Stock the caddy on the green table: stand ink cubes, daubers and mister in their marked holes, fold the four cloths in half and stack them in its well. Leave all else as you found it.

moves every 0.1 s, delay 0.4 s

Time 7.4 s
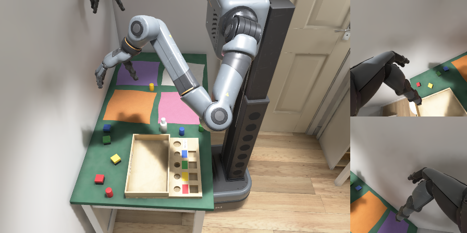C546 R434630536499600499400499491096t517487622i529606623m506607625r482607621e498614613 L456648438499600500600501509096t517513622i529394623m506393625r482393621e538656397

Lr502518501
Lr504547491
Lr505562462
Lr503545447
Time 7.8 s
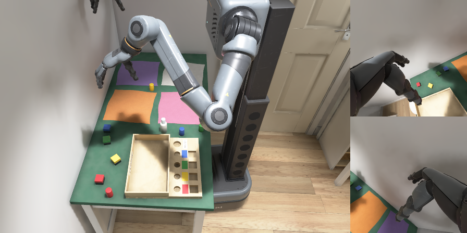C546 R435630536499600499400499491096t517487622i529606623m506607625r482607621e498614613 L457648438499600500600501509096t517513622i529394623m506393625r482393621e538656397

hold
hold
Lr500500494
L500501500
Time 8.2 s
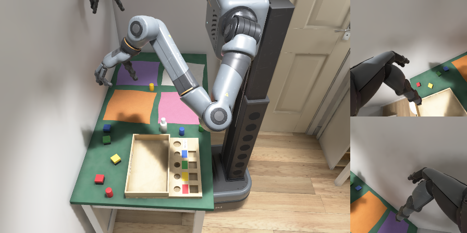C546 R434630536499600499400499491096t517487622i529606623m506607625r482607621e498614613 L456648438499600500600501509096t517513622i529394623m506393625r486442610e538656397

L498506502t500499500i500501500m500501500
L496512505500501500500t500498501i500502501m500502500
L493520508t500494502i500503501m500504500
L491527511500501500500t500496501i500503501m500502500
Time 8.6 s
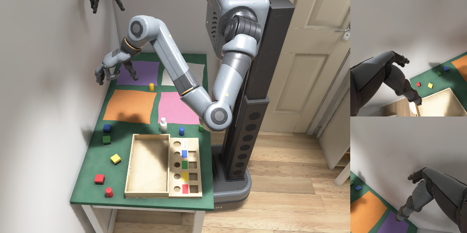C546 R434630536499600499400499491096t517487622i529606623m506607625r482607621e498614613 L456648438499600500600501509096t517513622i529394623m506393625r487460568e538656397

L489534514500502500500t500496501i500503501
L487538515500502500500t500493501i500505501m500503500r500500499
L486541516500502500500t500499500i500503500m500504500r500500501
L486542517t500493501i500502500r500500499
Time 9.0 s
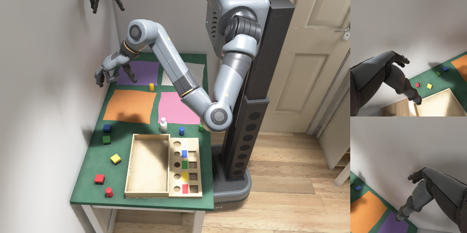C546 R434630536499600499400499491096t517487622i529606623m506607625r482607621e498614613 L455653440499600500600501509096t517511623i529396624m506395625r487460567e539658398

L486542517500502501500t500500499i500499499r500500501
L486542517500502501500t500498500i500501500m500502500r500499500
L486542516500502500500t500489501i500507501m500508500r500500498
L486541516500502500500t500497500i500504500m500504500r500501500
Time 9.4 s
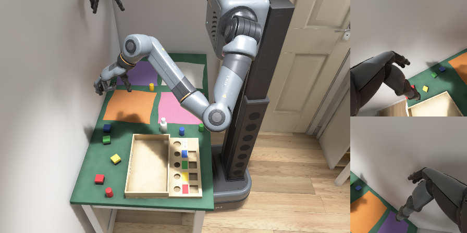C546 R434630536499600499400499491096t517487622i529606623m506607625r482607621e498614613 L449669447500600500600500506087t517504624i528401625m506399625r487460566e540662401

L486541517501502501500i500503499m500505500r500500501
L486542517501502501500t500501499i500502499m500504500r500500501
L486542516500502500500i500504500
L486541516500502500500t500492500i500504501m500504500r500500499
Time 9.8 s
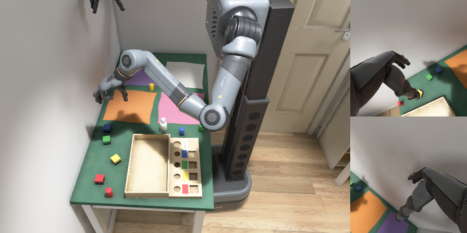C546 R434630536499600499400499491096t517487622i529606623m506607625r482607621e498614613 L443685453500600500600500503084t517502624i528402625m506401625r487459567e539666406

L486540516500502501500t500499500i500502500m500502500r500499500
L486541517500502501500t500496500i500502500m500502500r500499500e490505517
L486541517500502500500t500487500i499508500m500508500r500500498
L486540516500502500500t500497500i500503500m500504500r500501500
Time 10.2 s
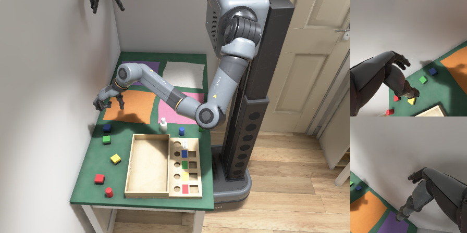C546 R434630536499600499400499491096t517487622i529606623m506607625r482607621e498614613 L436706461500600500600500500073t517497624i528408625m506408625r487460567e537671413

L487537514501502501500t500499500i500504500m500504500
L488531512t500497500i500502500m500503500r500501500
L492523509500501501500t500501500i500501500m500502500r500500501
L494516506t500499500i500501500
